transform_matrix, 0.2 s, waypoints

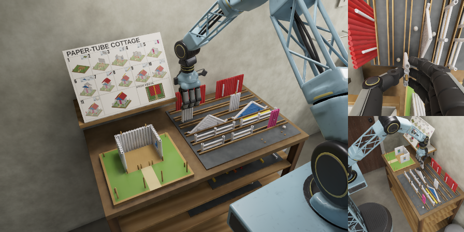R 798 -21 153, 0 0 -100, -100 6 0, 6, tips 0 -15 176, 30 13 178, 0 14 178, -30 12 178. Base. Camera -77 489 870, 70 -35 -62, -47 -88 -3
matrix: -0.062 -0.998 0.000 0.798 -0.998 0.062 0.000 -0.021 0.000 0.000 -1.000 0.153; gripper: 0.006; thumb: 0.000 -0.015 0.176; index: 0.030 0.013 0.178; middle: 0.000 0.014 0.178; ring: -0.030 0.012 0.178
base: 0.000 0.000 0.000

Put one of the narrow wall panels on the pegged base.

matrix: -0.062 -0.998 -0.003 0.782 -0.998 0.062 0.001 -0.017 -0.001 0.003 -1.000 0.184; gripper: 0.000; thumb: 0.000 -0.002 0.170; index: 0.030 0.006 0.175; middle: 0.000 0.009 0.176; ring: -0.030 0.006 0.176
